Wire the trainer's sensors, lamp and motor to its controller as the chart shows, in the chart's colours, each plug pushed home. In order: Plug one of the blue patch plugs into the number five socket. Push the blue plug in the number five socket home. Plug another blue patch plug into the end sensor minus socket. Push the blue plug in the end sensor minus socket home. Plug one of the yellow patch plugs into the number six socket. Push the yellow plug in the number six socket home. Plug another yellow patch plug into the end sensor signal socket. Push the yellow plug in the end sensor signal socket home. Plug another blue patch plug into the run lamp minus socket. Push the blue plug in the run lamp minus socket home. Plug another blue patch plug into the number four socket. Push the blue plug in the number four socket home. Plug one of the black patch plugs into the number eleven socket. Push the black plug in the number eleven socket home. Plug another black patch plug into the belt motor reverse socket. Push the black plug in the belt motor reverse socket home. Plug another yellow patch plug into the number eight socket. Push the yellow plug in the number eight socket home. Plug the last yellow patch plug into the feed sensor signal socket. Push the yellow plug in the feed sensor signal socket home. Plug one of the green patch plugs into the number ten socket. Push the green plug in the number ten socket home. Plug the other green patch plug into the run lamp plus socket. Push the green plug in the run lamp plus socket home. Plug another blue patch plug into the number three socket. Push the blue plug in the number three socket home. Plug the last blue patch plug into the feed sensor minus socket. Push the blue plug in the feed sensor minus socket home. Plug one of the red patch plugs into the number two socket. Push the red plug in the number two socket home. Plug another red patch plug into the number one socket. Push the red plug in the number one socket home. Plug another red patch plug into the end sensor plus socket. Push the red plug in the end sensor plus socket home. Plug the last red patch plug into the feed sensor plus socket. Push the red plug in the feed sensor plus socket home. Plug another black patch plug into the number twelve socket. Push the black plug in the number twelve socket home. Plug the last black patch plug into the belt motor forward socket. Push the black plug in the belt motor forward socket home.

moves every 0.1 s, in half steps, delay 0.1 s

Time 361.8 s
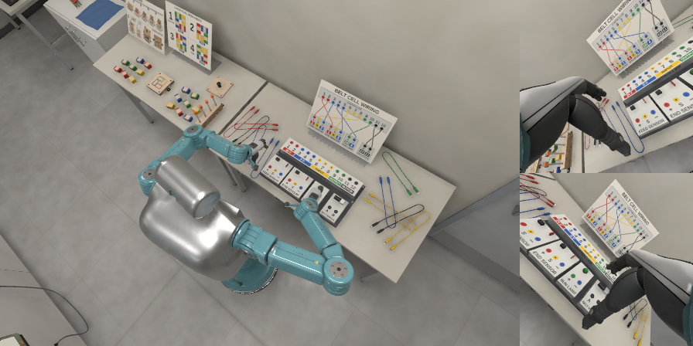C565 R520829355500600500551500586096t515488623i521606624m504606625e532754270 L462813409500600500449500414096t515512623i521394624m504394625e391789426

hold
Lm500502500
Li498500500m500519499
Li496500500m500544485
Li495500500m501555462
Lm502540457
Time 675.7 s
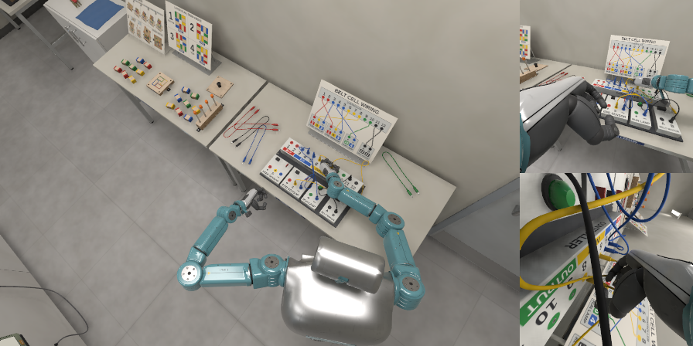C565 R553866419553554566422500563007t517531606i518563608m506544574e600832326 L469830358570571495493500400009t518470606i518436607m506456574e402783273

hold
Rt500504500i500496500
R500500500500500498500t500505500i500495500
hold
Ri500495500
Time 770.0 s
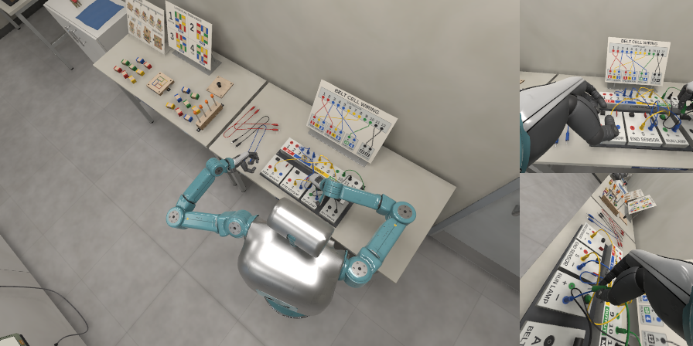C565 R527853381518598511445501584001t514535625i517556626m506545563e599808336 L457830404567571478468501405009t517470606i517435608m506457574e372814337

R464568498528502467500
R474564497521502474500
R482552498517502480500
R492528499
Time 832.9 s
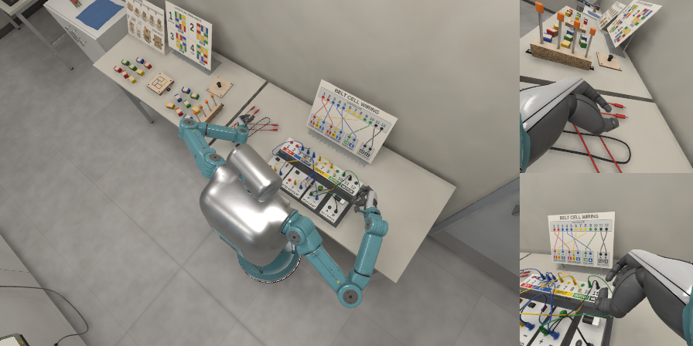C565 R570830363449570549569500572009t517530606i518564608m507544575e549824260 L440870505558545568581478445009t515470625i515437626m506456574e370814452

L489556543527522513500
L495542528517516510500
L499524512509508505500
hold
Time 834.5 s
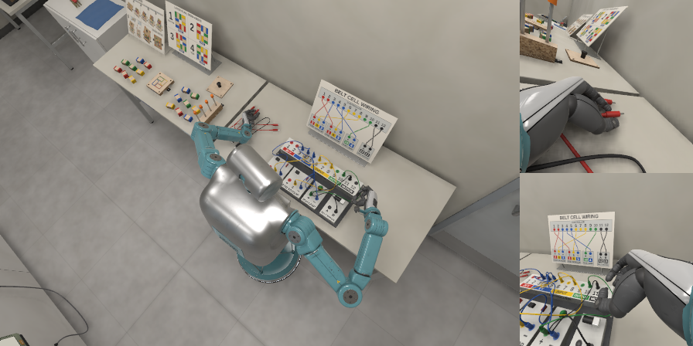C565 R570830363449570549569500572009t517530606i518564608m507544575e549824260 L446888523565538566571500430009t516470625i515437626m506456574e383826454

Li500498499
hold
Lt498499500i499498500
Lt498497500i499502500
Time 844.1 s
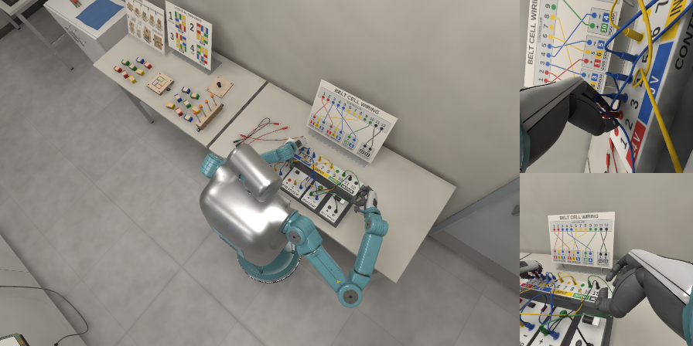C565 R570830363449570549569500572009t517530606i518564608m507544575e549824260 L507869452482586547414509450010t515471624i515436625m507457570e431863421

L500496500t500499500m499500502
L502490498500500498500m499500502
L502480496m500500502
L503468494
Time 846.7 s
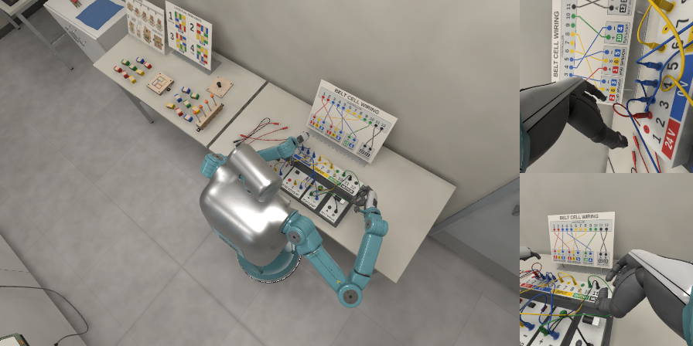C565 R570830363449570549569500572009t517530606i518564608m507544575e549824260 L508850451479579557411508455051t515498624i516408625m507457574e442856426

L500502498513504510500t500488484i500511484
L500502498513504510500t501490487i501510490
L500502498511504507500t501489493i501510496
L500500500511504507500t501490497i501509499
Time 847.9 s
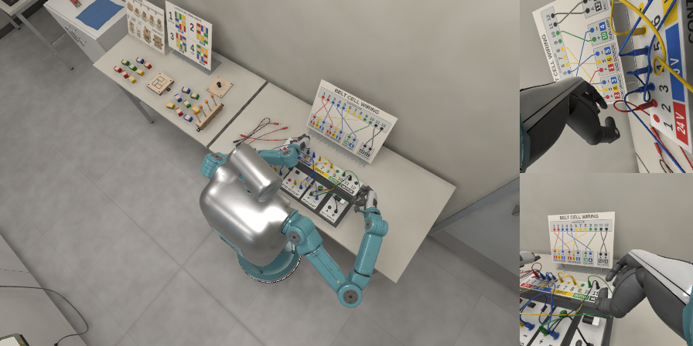C565 R570830363449570549569500572009t517530606i518564608m507544575e549824260 L508850451472557577406501465011t517473606i518438607m507457574e441854430

L500508502t500498500i500499500m500499500
L498514504t500497499i500501499
L497524508t500500501i499496502
L497530510
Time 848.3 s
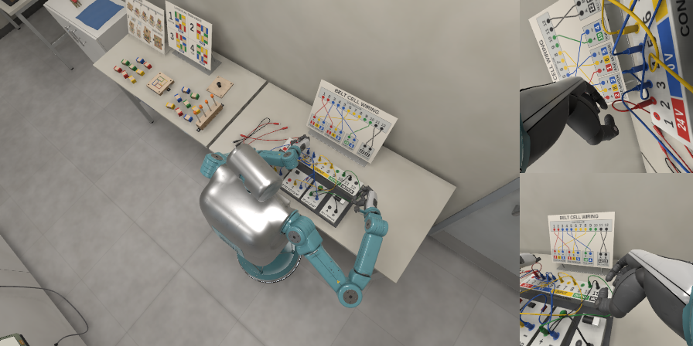C565 R570830363449570549569500572009t517530606i518564608m507544575e549824260 L508852451471553579406499466006t517469606i518439606m507456574e439855430

L497536512t500501501
L495542511
L494542513502500500500
L495538511
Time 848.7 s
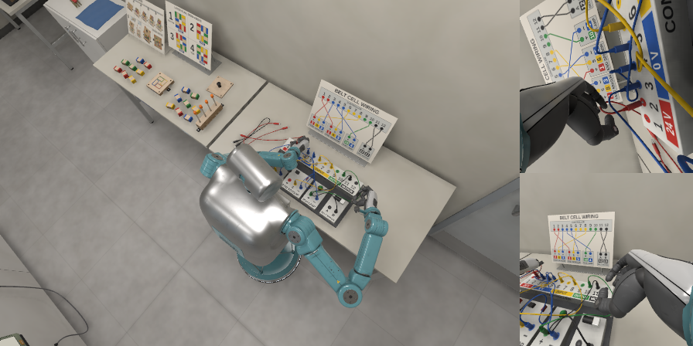C565 R570830363449570549569500572009t517530606i518564608m507544575e549824260 L507860454471553579406499466008t517469607i518436608m507456574e434857430

L497530510
L497524508
hold
hold
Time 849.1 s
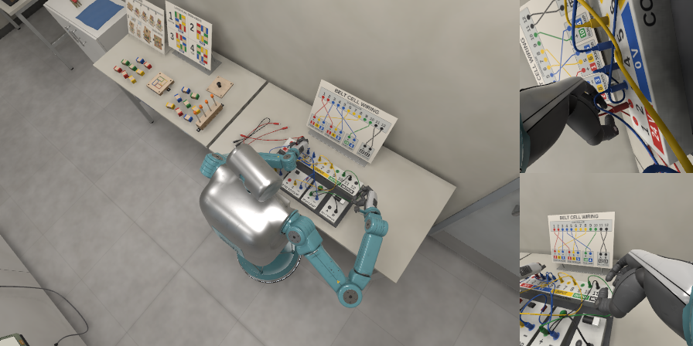C565 R570830363449570549569500572009t517530606i518564608m507544575e549824260 L506866456471553580406500466008t517469607i518436608m507456574e432858430

L500500500
hold
Lt500499500i500501500
Lt500495500i501505500
L502500500
L502500500498500500500i501506500
Li500506500
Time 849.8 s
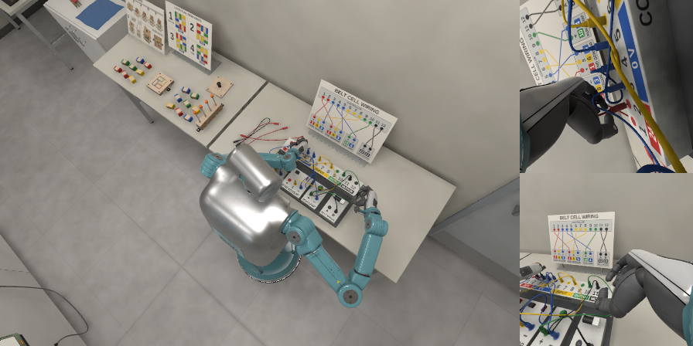C565 R570830363449570549569500572009t517530606i518564608m507544575e549824260 L507866456471553580406500466002t517465607i518441608m507456574e432858430

Lt500499500i500505500
Lt500498500i501506500
Lt500499500i500501500
Lt501497498i501505497m500500499
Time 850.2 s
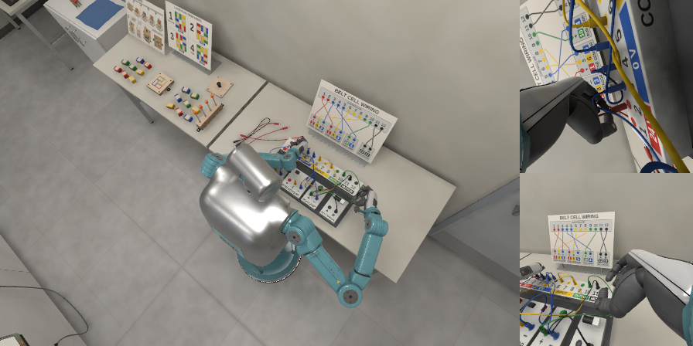C565 R570830363449570549569500572009t517530606i518564608m507544575e549824260 L507866456471554579406499466000t517464607i519446609m507456574e432858430

L500502500t501492495i502509494m500500497
L498504500t501489493i502512492
L498508500m500500497
L496512500500500500500m500500497
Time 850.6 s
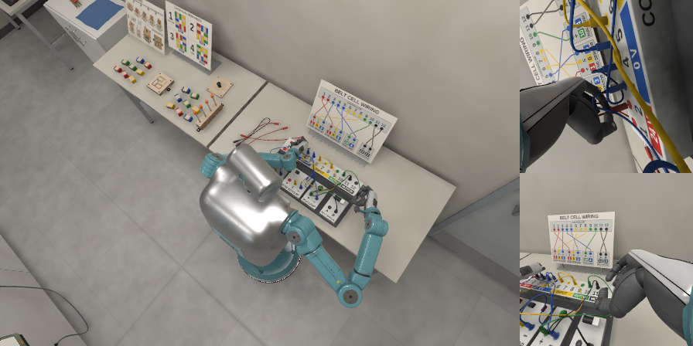C565 R570830363449570549569500572009t517530606i518564608m507544575e549824260 L507866456472553580406500466000t518463606i521447608m507456571e431858430

L496512500m500500497
Lt501490495m500500497
L498512500
Lm500500497
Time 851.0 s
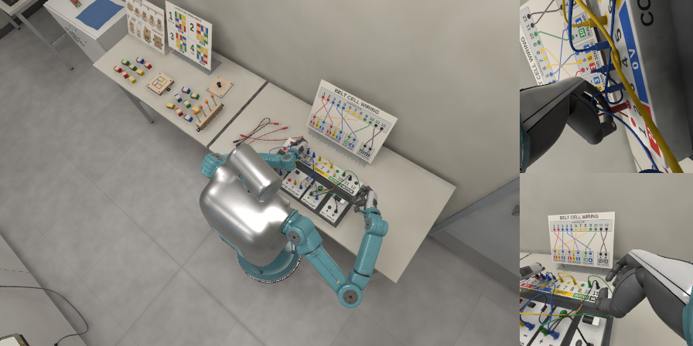C565 R570830363449570549569500572009t517530606i518564608m507544575e549824260 L506866456472553580406501466000t518463606i520447608m507456568e431858430

hold
Lm500500497
L498512498
L498516498
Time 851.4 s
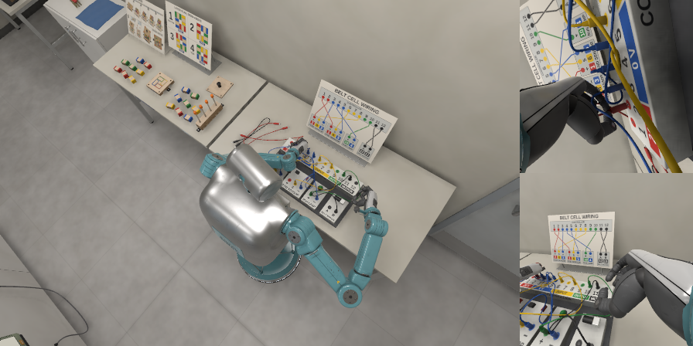C565 R570830363449570549569500572009t517530606i518564608m507544575e549824260 L507866456472553580406501466000t518463606i520447608m507456565e431858430

L496518500m500499499
L496520500
L496520500
hold
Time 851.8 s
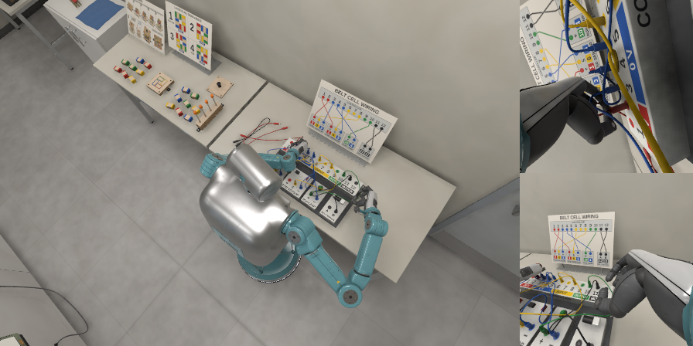C565 R570830363449570549569500572009t517530606i518564608m507544575e549824260 L506868456472553580406501466000t518463606i520447608m507455563e431859429

hold
hold
L498514500
L498516500
L498518498
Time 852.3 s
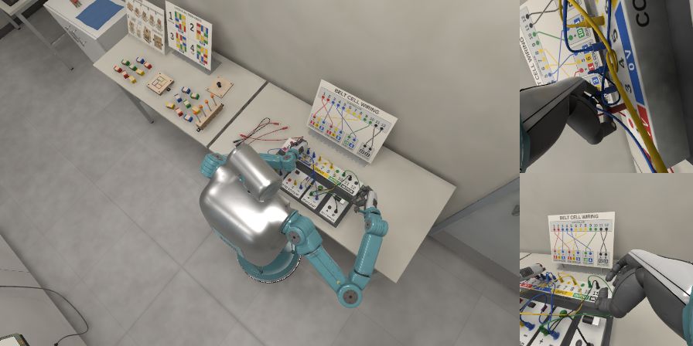C565 R570830363449570549569500572009t517530606i518564608m507544575e549824260 L507868456472553580406501466000t518463606i520447608m507455563e430859429

hold
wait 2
L498510500500500502500t501491496i501510494
L500502500500500500500t500498498i499503497m500501504
L500496500t501505500i499492499m500501508
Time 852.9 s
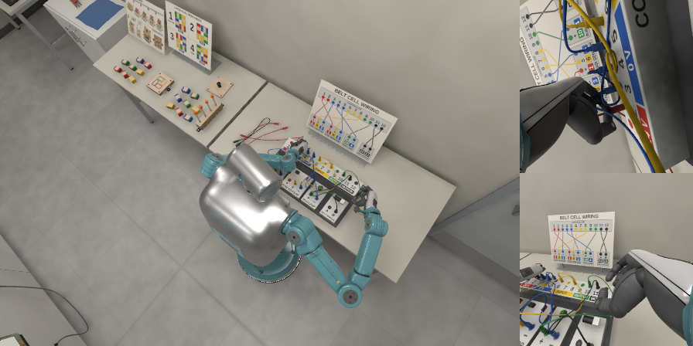C565 R570830363449570549569500572009t517530606i518564608m507544575e549824260 L507868456472553580406502466000t517463606i519447608m507455564e430859429

L502490498t501508502i499488500m500501506e505494507
L503478494t500509502i498487500
L503470488t499505500i499494500m499500504
L506460485t500501499i500499500m499500506
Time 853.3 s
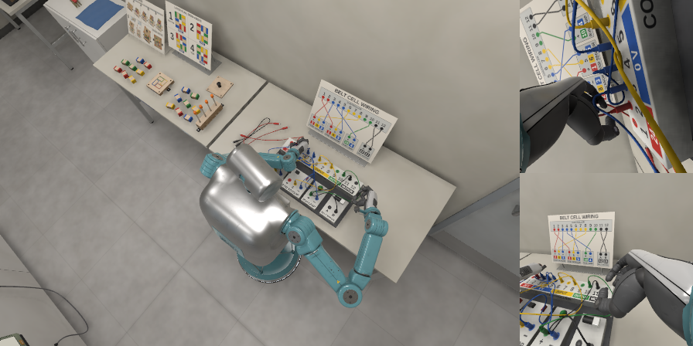C565 R570830363449570549569500572009t517530606i518564608m507544575e549824260 L507864455472553580406502466012t518472607i517434607m506456571e432858430

L506458485t500499499m500500504
L503472490
L500490496
hold
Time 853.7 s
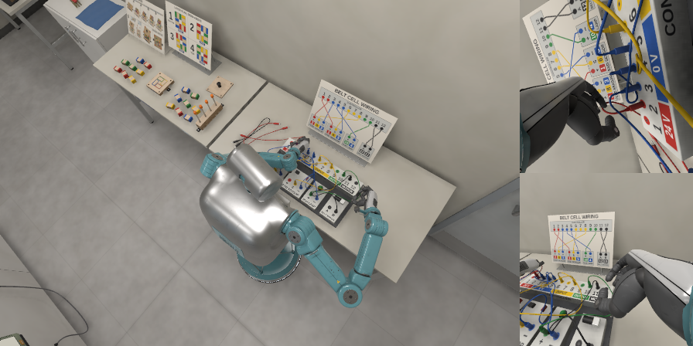C565 R570830363449570549569500572009t517530606i518564608m507544575e549824260 L508858452472553580406502466011t518471606i518435607m506456575e436857430

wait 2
Lt500503504i499496506
Lt500513514i497484515
Lt500528518i497469516
Lt499531512i499467508
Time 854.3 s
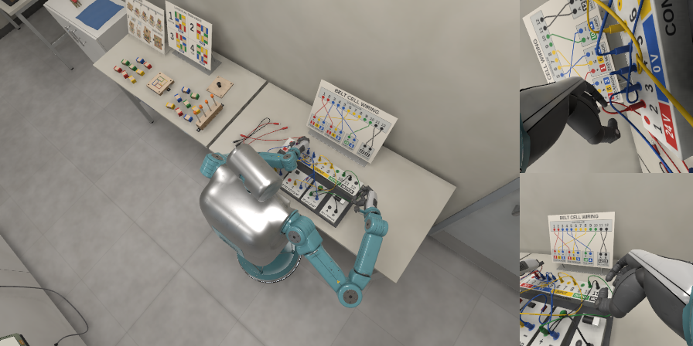C565 R570830363449570549569500572009t517530606i518564608m507544575e549824260 L508858452472553580406502466033t518485620i515417623m506456575e436857430

Lt500527503
Lt498514499i501491499
Lt498508499
Li500499500
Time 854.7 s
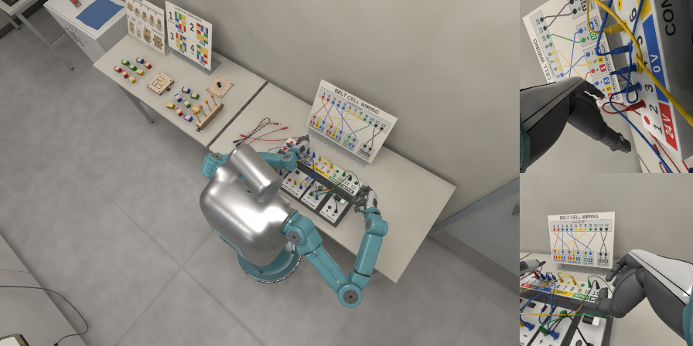C565 R570830363449570549569500572009t517530606i518564608m507544575e549824260 L508858452472553580406502466070t517510624i515395624m506456575e436857430

Lt499499500
L505488489t500489501i500505501
L512472469t500487501i500511502
L505460472495496491500t500486500i500511501
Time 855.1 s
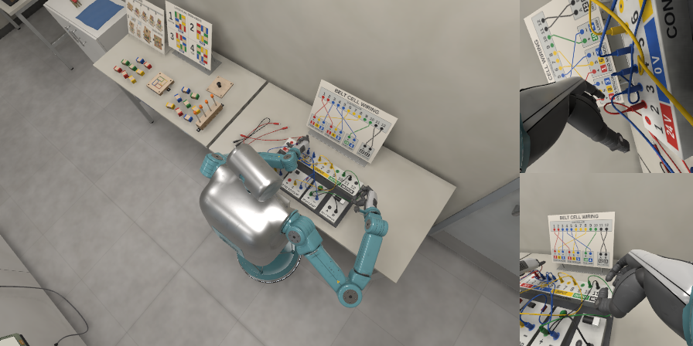C565 R570830363449570549569500572009t517530606i518564608m507544575e549824260 L509855450472553580406502466059t516503624i515401625m506456575e439856429

L493458495487490476500t500487500i500512500
L476468519478486461500t500487500i500511500
L465484536475482453500t500485500i500512500e455516505
L459496541474480451500t500487500i500512500e439522503
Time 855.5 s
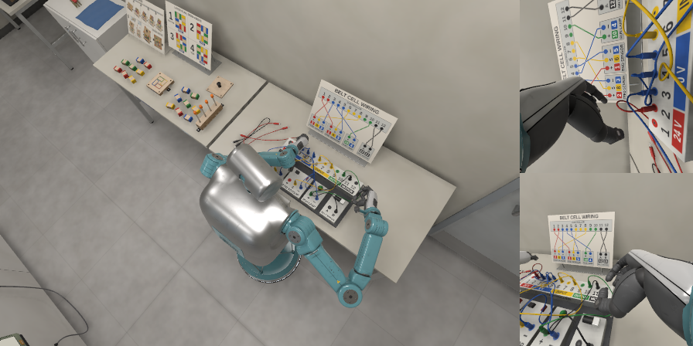C565 R570830363449570549569500572009t517530606i518564608m507544575e549824260 L505850452481569569412519456035t515486624i515416625m506456575e436858428

L459504543474480449500t500490500i500512500e432526496
L459512541474482449500t500492500i500512500
L459516541476482449500t500492500i500512500
L461518540474482449500t500499500i500503500m500500499
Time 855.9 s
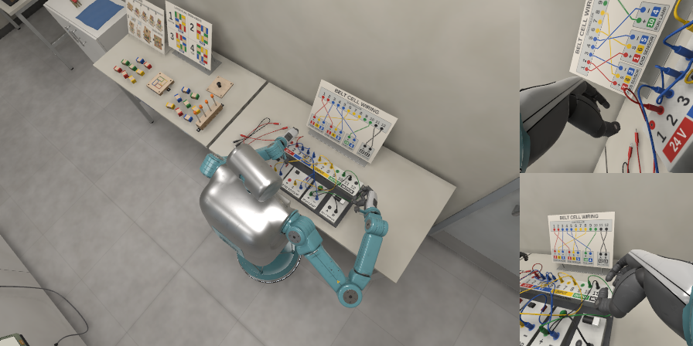C565 R570830363449570549569500572009t517530606i518564608m507544575e549824260 L497852460502585553431539440016t515475624i515431626m506456575e421863425

L463520540474482449500t501490497i501511497m500500497
L463522540474482451500t500497500i500504500m499500500
L463524538472482450500t500495499i500506499m499500500
L463526536472482450500t501488497i502512496m500500498
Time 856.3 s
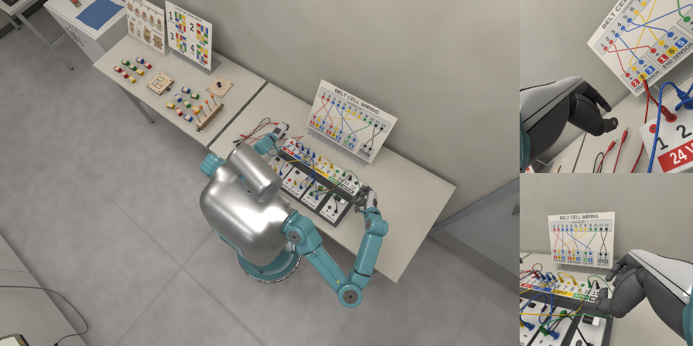C565 R570830363449570549569500572009t517530606i518564608m507544575e549824260 L491856466525588539453547425007t516469623i516437625m506457573e410866420

L465528536472480448500t500502500i499500500m500500501
L467530538472480450500t500496499i500505499m500500499e453508454
L467534538472482450500t499507503i498492503m500500502
L469536539472482450500
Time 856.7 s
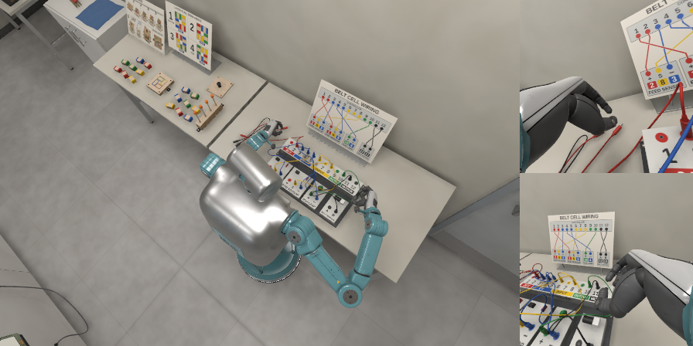C565 R570830363449570549569500572009t517530606i518564608m507544575e549824260 L484862475556579525484540410001t516465623i516442624m506457573e397869408

L469540539472482450500
L471544539470482450500t500502500
L473550539470480450500
L478554536471482454500i500499500
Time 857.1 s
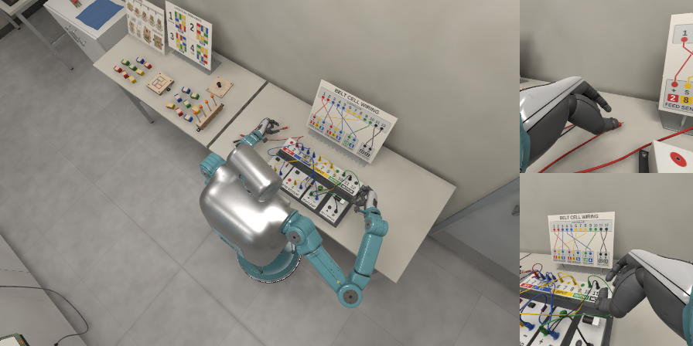C565 R570830363449570549569500572009t517530606i518564608m507544575e549824260 L479870482576561519506524403008t515470625i515437626m506456574e394869401

L484554530474484461500
L491548525480486467500e505502491
L496540518485488474500e500500498
L499526508492494485500e498500502
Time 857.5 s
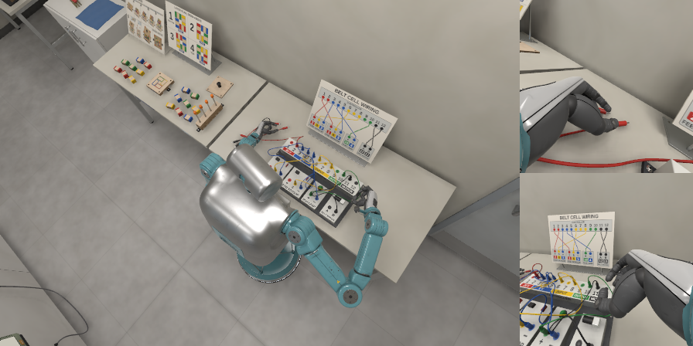C565 R570830363449570549569500572009t517530606i518564608m507544575e549824260 L477880488590540520521502402009t515470624i515437625m506456574e395870397

L500510502
hold
L500500500500498500500
hold
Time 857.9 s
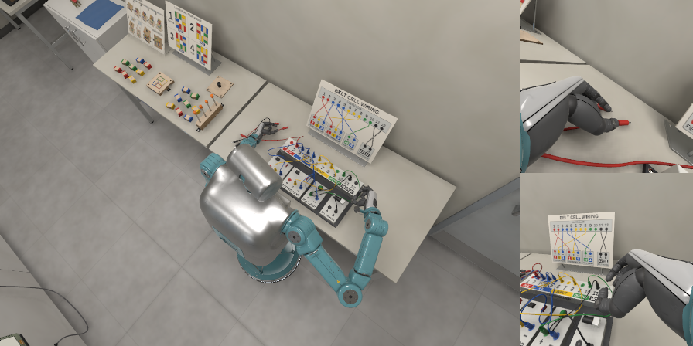C565 R570830363449570549569500572009t517530606i518564608m507544575e549824260 L477882488590538521523500403009t515470624i515437625m506456574e395870397

L500500500500500500500
hold
hold
L524504505
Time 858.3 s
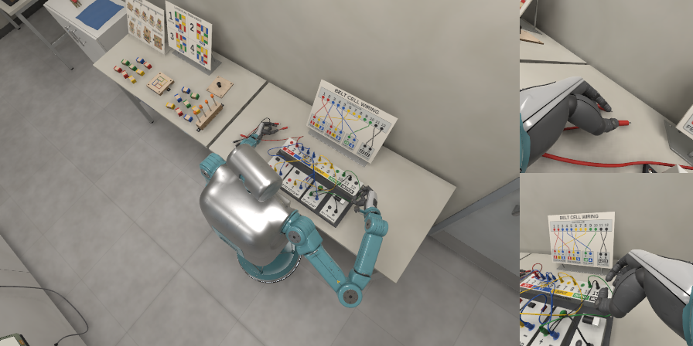C565 R570830363449570549569500572009t517530606i518564608m507544575e549824260 L477882488590537521523500403009t515470624i515437625m506456574e395870397

L547508512
L555512513500498500500
L547518510
L532522506
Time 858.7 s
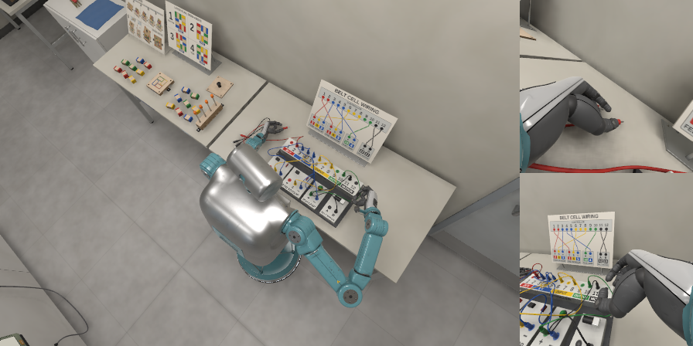C565 R570830363449570549569500572009t517530606i518564608m507544575e549824260 L487884491590537521523500403009t515470624i515437625m506456574e406871398

L518524502
L506520501
L502512500
L500506500
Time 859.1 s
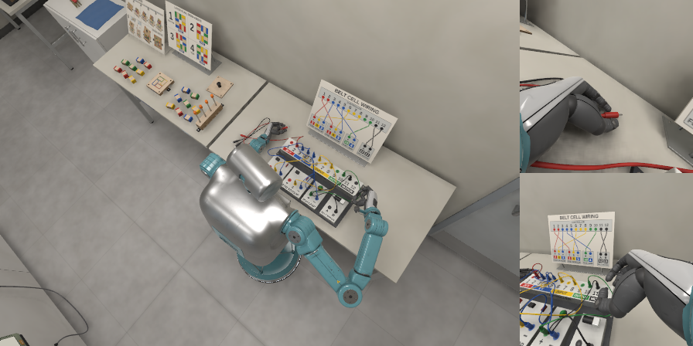C565 R570830363449570549569500572009t517530606i518564608m507544575e549824260 L489888491590537522523500403009t515470624i515437625m506456574e408872399

hold
Lt499500500
hold
hold
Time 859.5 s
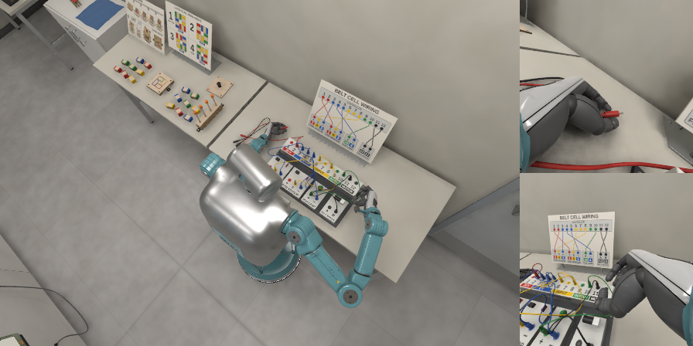C565 R570830363449570549569500572009t517530606i518564608m507544575e549824260 L489888491590537522523500403009t516470624i515437625m506456574e408872399

Lt499495500i500505500
hold
Lt499495500i500506500
Lt499495500i501506500
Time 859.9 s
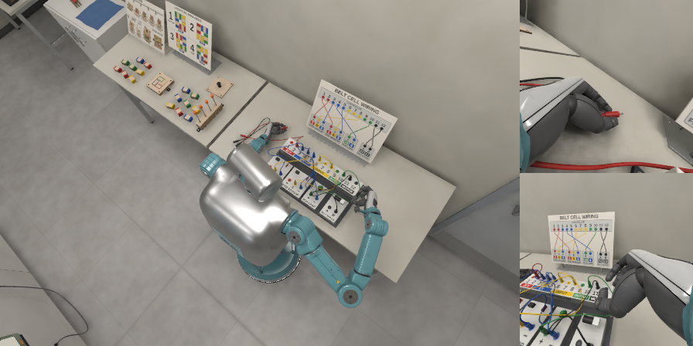C565 R570830363449570549569500572009t517530606i518564608m507544575e549824260 L489888491590537522523500403003t516467625i516441626m506457574e408872399

Lt499499500i500504500
Lt500494498i501507498m500500499
Lt500489497i502512496m500500497
Lt500486496i502514495
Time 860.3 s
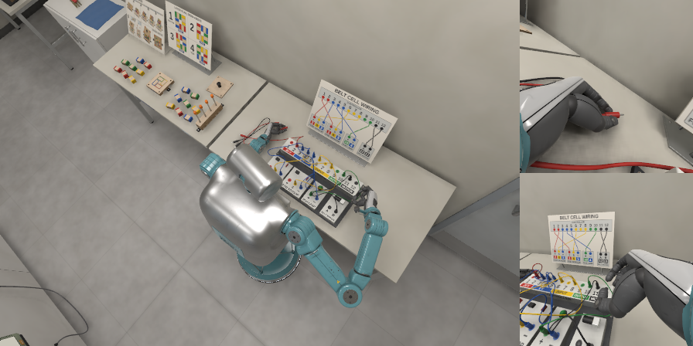C565 R570830363449570549569500572009t517530606i518564608m507544575e549824260 L489888491590537522523500403001t516466625i516443626m506456573e408872399

Lm500500497
Lm500500497
Lm500500497
hold
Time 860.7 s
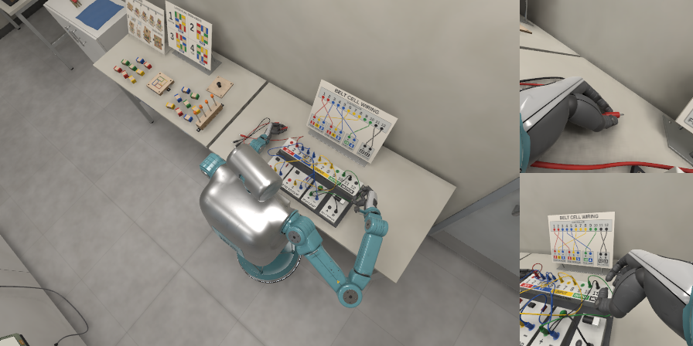C565 R570830363449570549569500572009t517530606i518564608m507544575e549824260 L489888491590537522523500403001t516465625i516443626m506456570e408872399

Lm500500497
Lm500500497
L500488500t501484495i503516494m500500497
L500466500t501483494m500500497
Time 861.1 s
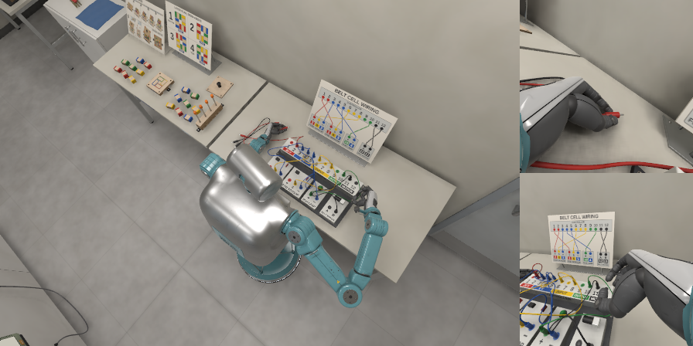C565 R570830363449570549569500572009t517530606i518564608m507544575e549824260 L489888491590537521523500403001t516465625i516443626m506456567e408872399

L498440502t500486495i502513495m500500497e489498511
L494424501502502498500t500491497i501509497e473494525
L492412501502504496500m500499499e459490539
L490404501503506494500t501489497i502510497
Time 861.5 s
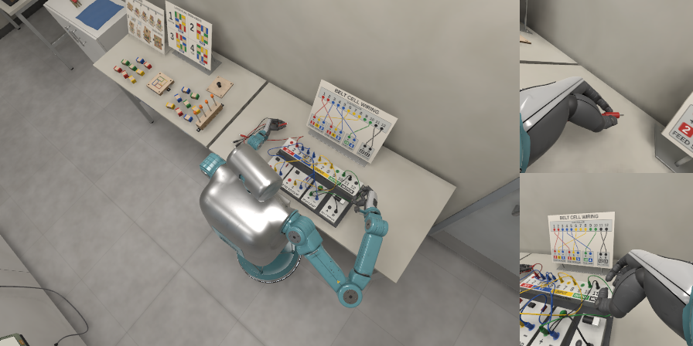C565 R570830363449570549569500572009t517530606i518564608m507544575e549824260 L488875491591537521523500403001t515465625i516443626m506456564e406871401

L486400500503506494500t501488496i502512496
L486400498503508494500t501486496i502513495
L484400500503508492500t501485495i502515494m500500499
L482402500503508492500t502484495i503516494
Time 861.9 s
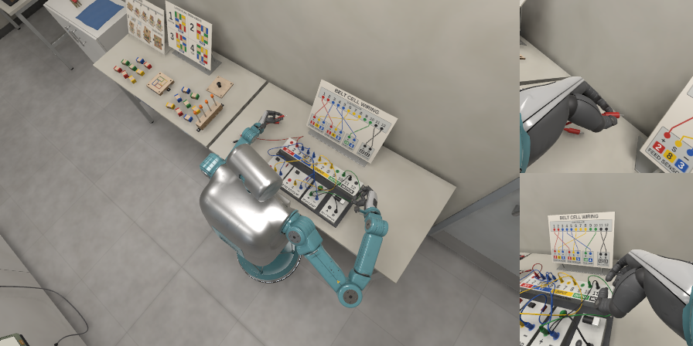C565 R570830363449570549569500572009t517530606i518564608m507544575e549824260 L485851491593532517518501402001t515465625i516444626m506455563e398868411

L482402500505510493500t502483494e472476551
L482402500505510491500e471472555
L480402500503510490500t502485496i502514495
L478402501503510490500t502484495i502516494
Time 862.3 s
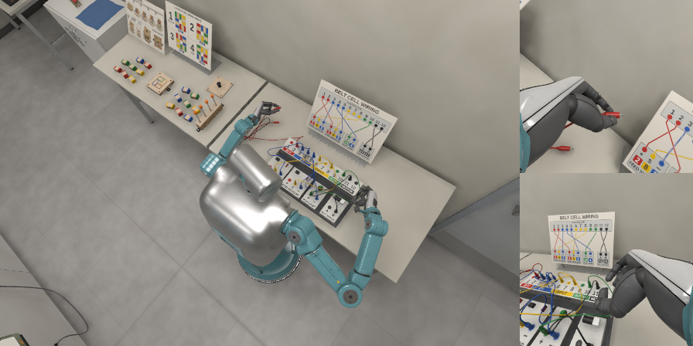C565 R570830363449570549569500572009t517530606i518564608m507544575e549824260 L481830490596526512511503401001t515465624i517443626m506455563e393863422

L478402501505510491500t502485496i501515495
L478402501503510490500t503484495i502516494
L478402501503510492500t503485495i503515494
L478402501503508492500t502487496i502514495
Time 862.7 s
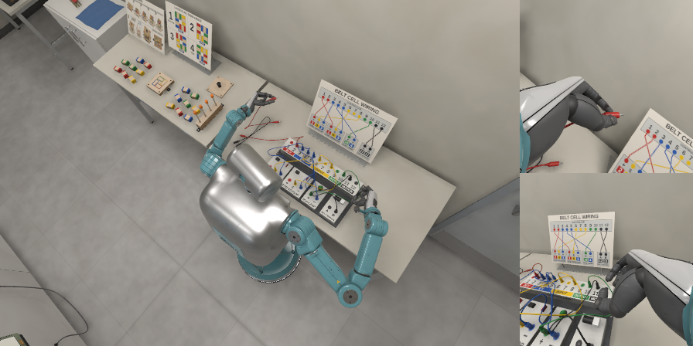C565 R570830363449570549569500572009t517530606i518564608m507544575e549824260 L476809490598519505504505400001t515465625i516443626m506455562e389855433

L475404503501508492500t502485495i502515495
L475404503499508494500t502484494i502516494
L475402503499506494500
L475402503499506494500t502485495i503516494
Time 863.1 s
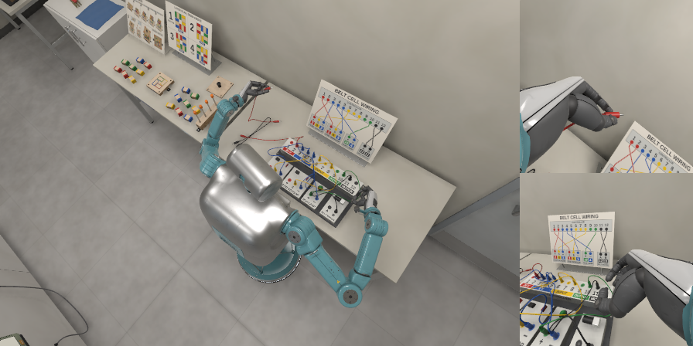C565 R570830363449570549569500572009t517530606i518564608m507544575e549824260 L472791491599515500500505400001t515465625i516443626m506455562e388847442

L477402505498504496500t502484495i503516494
L477402505498504498500
L477402505496504498500
L477402503496502498500
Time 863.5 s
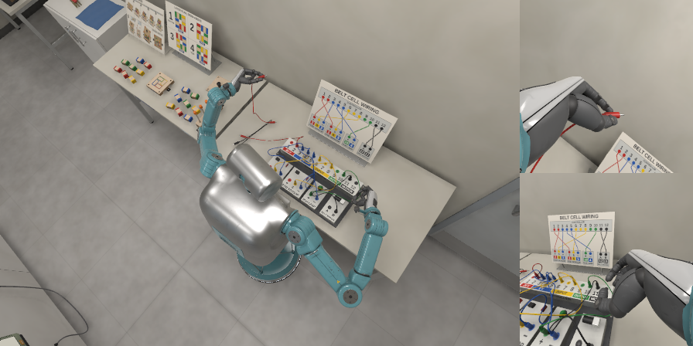C565 R570830363449570549569500572009t517530606i518564608m507544575e549824260 L467770491599512497496504400001t515465625i517444626m506455562e388833453

L479400504496500498500
L479400504496502498500
L481408504496502498500
L486418502498502498500
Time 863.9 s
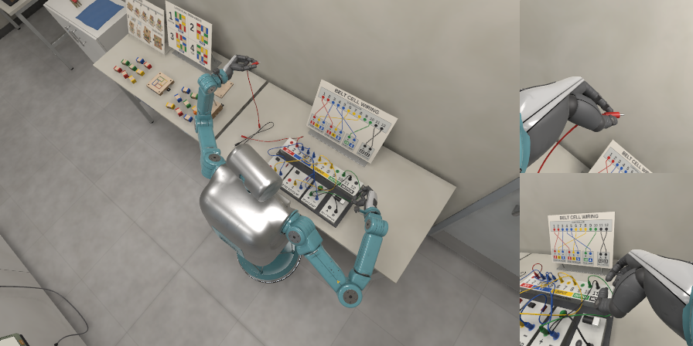C565 R570830363449570549569500572009t517530606i518564608m507544575e549824260 L462747492599511495495501400001t515465625i517443626m506455562e390812462

L492434501
L494450501500502498500
L496470502
L498488500500500498500t502489497i501511496
